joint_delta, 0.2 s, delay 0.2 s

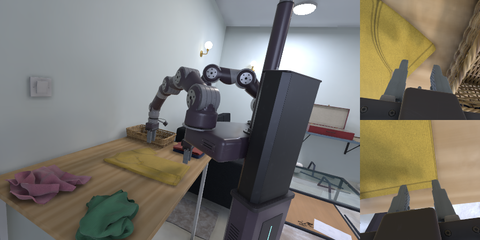R joints -46 44 32 99 1 4 7, 293 49 53, 0 1 -100, 62 -78 0, 40. L joints -3 63 29 40 0 47 41, 584 160 74, 0 0 -100, 62 -79 0, 40. Torso joints 782. Base. Camera -462 605 463, 83 -52 -19, -50 -85 14

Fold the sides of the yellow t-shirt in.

R504501502500500497496500 L500507497495500501500500 B500500500
